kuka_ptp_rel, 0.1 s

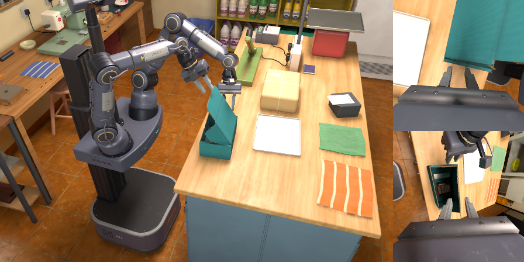R joints -38 22 14 86 -42 68 -39, 458 35 1136, 52 8 -85, 84 13 53, 30. L joints -7 28 -5 87 2 59 -74, 526 157 963, 10 -34 -93, -96 -27 -1, 30. Torso joints 457. Base. Camera 841 -1112 1938, -27 71 -65, 94 34 -2

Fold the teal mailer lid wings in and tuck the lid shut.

L: PTP_REL {A1 0.15, A2 0.70, A3 0.22, A4 -0.92, A5 -0.18, A6 0.77, A7 -0.92}
